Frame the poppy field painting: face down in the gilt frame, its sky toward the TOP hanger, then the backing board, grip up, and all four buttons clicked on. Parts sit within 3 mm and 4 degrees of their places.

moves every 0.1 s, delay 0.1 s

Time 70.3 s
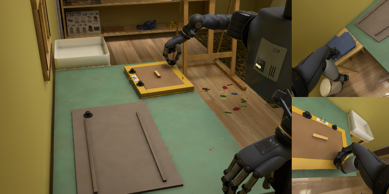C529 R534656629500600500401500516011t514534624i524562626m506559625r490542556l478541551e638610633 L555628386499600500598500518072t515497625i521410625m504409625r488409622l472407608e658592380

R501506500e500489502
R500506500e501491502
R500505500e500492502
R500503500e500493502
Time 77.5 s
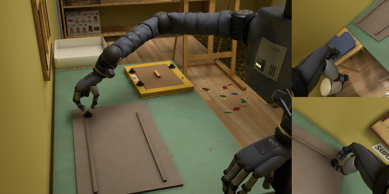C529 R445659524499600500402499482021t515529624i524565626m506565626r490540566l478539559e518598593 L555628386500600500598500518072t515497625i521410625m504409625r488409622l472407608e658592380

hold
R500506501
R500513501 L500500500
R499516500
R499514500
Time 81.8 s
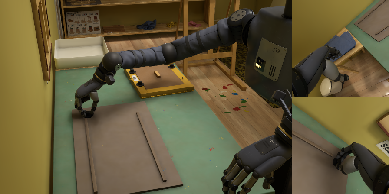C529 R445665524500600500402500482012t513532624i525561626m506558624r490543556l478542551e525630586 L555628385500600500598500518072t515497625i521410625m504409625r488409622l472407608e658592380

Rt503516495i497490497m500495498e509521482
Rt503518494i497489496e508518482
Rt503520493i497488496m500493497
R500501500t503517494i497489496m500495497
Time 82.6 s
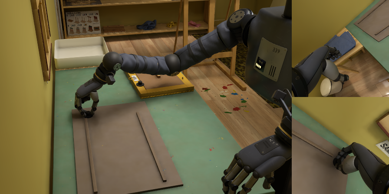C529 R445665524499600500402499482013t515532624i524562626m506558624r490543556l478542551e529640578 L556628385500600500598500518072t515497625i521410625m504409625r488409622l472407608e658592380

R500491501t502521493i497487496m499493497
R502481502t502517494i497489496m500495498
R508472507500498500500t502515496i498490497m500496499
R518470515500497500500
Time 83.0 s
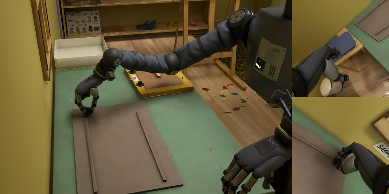C529 R446660525499600500402499481012t514532624i524562626m506557624r490543556l478542551e528639579 L555628385500600500598500518072t515497625i521410625m504409625r488409622l472407608e658592380

R530479526500495500500t502515495m500496498
R538490534500493499500t502517494i497489496m500495497
R542494537500492499500t503519493i497488496m500494497
R543494536500492499500t503520492i497487495m500493497
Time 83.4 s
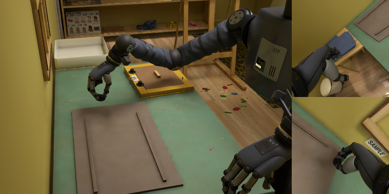C529 R459652536499600500404499473012t514532624i525562626m506557624r490543556l478542551e533639591 L555628386500600500598500518072t515497625i521410625m504409625r488409622l472407608e658592380

R543495536500492499500
R543496536500492499500
R544497536500493499500t502521493e537494545
R544498535500493499500e541491543
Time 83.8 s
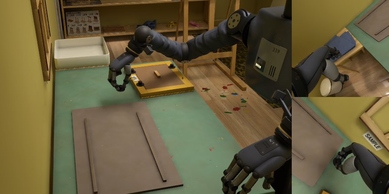C529 R478650552499600500407499462012t515532624i525562626m506557624r490543556l478542551e546639612 L555628385500600500598500518072t515497625i521410625m504409625r488409622l472407608e658592380

R545498534500493499500e545489540
R545498533500493499500e549493534
R546500532500493499500e552503522
R546501531500493499500e555514510
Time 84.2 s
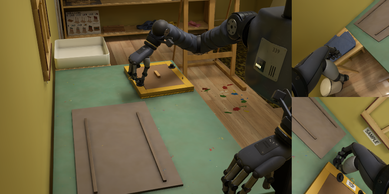C529 R497649566499600500412499453012t515532624i525562626m506557624r490543556l478542551e565636628 L556628385500600500598500518072t515497625i521410625m504409625r488409622l472407608e658592380

R546502532501493500500e557520501
R547503532501494500500
R548503531500494499500
R547503531500494499500
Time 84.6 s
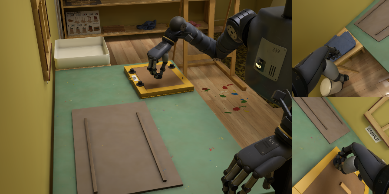C529 R517649579498600500417499445012t515532624i525562626m506557624r490543556l478542551e590644629 L555628385500600500598500518072t515497625i521410625m504409625r488409622l472407608e658592380

R547503532501494499500
R546504531501494499500
R542506527500494499500
R533508522500495499500
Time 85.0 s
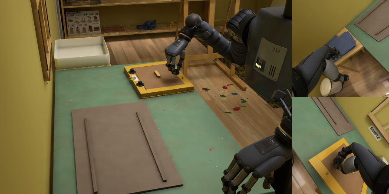C529 R537651591499600500422499437012t515532624i525562626m506557624r490543556l478542551e614649622 L556628385500600500598500518072t515497625i521410625m504409625r488409622l472407608e658592380

R519513513
R507515505t502520493i497487496m500494498
R501510501t502515496i498490497m500497499
hold
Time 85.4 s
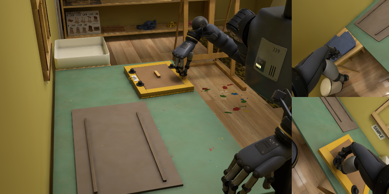C529 R544656596499600500424500435012t515532624i525562626m506557624r490543556l478542551e626650616 L555628385500600500598500518072t515497625i521410625m504409625r488409622l472407608e658592380

Rt502515495
Rm500496498
hold
R499503501
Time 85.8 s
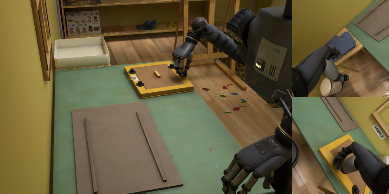C529 R544656596499600500424500435012t515532625i525562626m506557624r490543556l478542551e626650615 L555628385500600500598500518072t515497625i521410625m504409625r488409622l472407608e658592380

R499505501
R500506500
R500506500
R500505500
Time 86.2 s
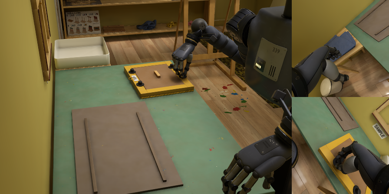C529 R544658596499600500424500435012t515532624i525562626m506557624r490543556l478542551e627651614 L555628385500600500598500518072t515497625i521410625m504409625r488409622l472407608e658592380

R500505500
hold
hold
hold
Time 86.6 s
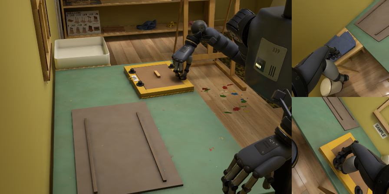C529 R544660596500600500424500435012t515532624i525562626m506557624r490543556l478542551e628651613 L555628385500600500598500518072t515497625i521410625m504409625r488409622l472407608e658592380

hold
R500504500
R500509500
R500512501
R500516501t502517494i497489496m500495498
R500519502t502519494m500495498e505506490
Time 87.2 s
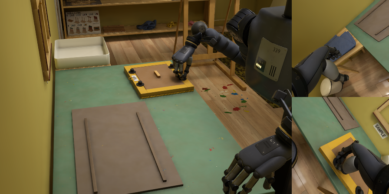C529 R544661596498600500424499435012t515531625i525561626m506557624r490543556l478542551e629652612 L556628385500600500598500518072t515497625i521410625m504409625r488409622l472407608e658592380

R500522502t503522492i497488496m500494497
R500523503t503522493
R500521503
R497503502500500500500
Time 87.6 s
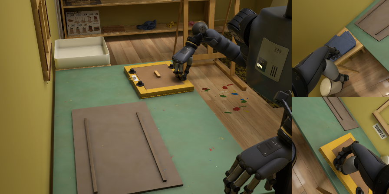C529 R544661595497600500424498435013t513530624i524561625m506556624r490543556l478542551e629652611 L556629385499600500598500518072t515497625i521410625m504409625r488409622l472407608e658592380

L497499503
hold
R500503501
hold
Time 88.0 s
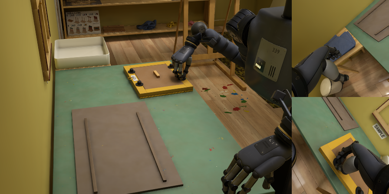C529 R543661596497600500424498435013t514531624i524561626m506557624r490543556l478542551e628653612 L555629386500600500598500518072t515497625i521410625m504409625r488409622l472407608e658593380

hold
R500502501
R500501501
R500501500
R500498500
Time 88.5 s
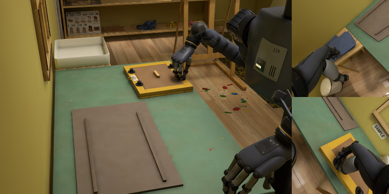C529 R543661596497600500424498435013t514531624i524561626m506557624r490543556l478542551e628653612 L556629385500600500598500518072t515497625i521410625m504409625r488409622l472407608e658592380

R500495500
R500494500500500500500t503519493i498488496m500495497
Rt503521493i498487496m500493497
hold
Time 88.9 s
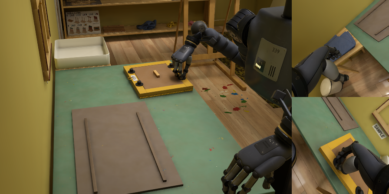C529 R543660596498600500424498435013t514532624i524562626m506557624r490543556l478542551e628652613 L555628386500600500598500518072t515497625i521410625m504409625r488409622l472407608e658592380

hold
R501502499
R501505499
Rt501515495i497491497m499497498r500499502l500499501
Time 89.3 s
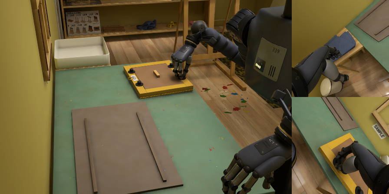C529 R543660596498600500424498435012t515532625i525562626m506557624r490543556l478542551e628652612 L555628386500600500598500518072t515497625i521410625m504409625r488409622l472407608e658592380

R500501500t500506498i498497498m500502500r500499504l501499503
Rt500499500i499501499m500506501r501497507l501498507
Rt500498500i499502499m500506501r500498508l500499505
Rm500505501l500499503
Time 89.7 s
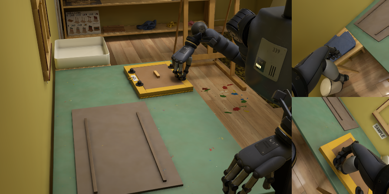C529 R543661596498600500424498435014t515532624i524562626m506560624r490541560l479540554e628652612 L556629385500600500598500518072t515497625i521410625m504409625r488409622l472407608e658592380

R500499501t500496500i499503500m500505501r500500502l500500502
R500493501t500496500i500502500r500500501
R500483500t500495500i500504500m500504500r500500501
R500470500t500489500i500511500m500510500l501500501
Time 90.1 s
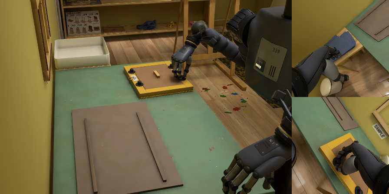C529 R543660596498600500424498435022t515528624i523565625m506566626r490540565l478539558e628652613 L556629386500600500598500518072t515497625i521410625m504409625r488409622l472407608e658592380

R500460500t500486500i500514500m500514500
R500452500i500511500m500511500l500500501
R500449500e477468537
R499451500e479464535
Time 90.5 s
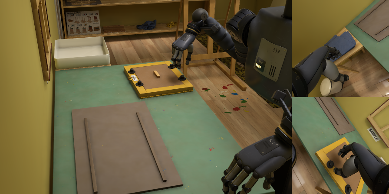C529 R543646596497600500424498435045t515517625i524577625m506577626r490540566l479539559e619647623 L556629386500600500598500518072t515497625i521410625m504409625r488409622l472407608e658592380

R500457499
R500468500
R499479500
R500490500
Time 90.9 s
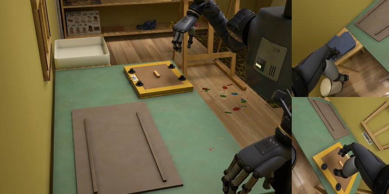C529 R543625596497600500424498435052t515513624i524580625m506580625r490540566l478539559e610635634 L556629385500600500598500518072t515497625i521410625m504409625r488409622l472407608e658592380

R500497500
hold
hold
hold
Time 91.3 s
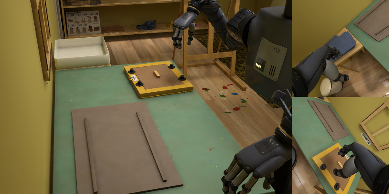C529 R543622596497600500424498435052t515513624i524580625m506580625r490540566l478539559e608633636 L556629386500600500598500518072t515497625i521410625m504409625r488409622l472407608e658592380

hold
hold
hold
hold
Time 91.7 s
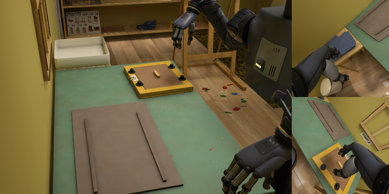C529 R543622596498600500424498435052t515513624i524580625m506580625r490540566l478539559e608633636 L556629386500600500598500518072t515497625i521410625m504409625r488409622l472407608e658592380

hold
hold
hold
hold
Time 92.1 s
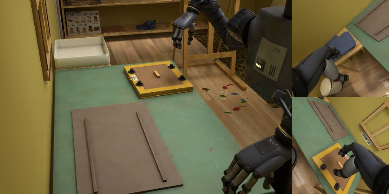C529 R543622596498600500424498435052t515513624i524580625m506580625r490540566l478539559e608633636 L556629386500600500598500518072t515497625i521410625m504409625r488409622l472407608e658592380

done
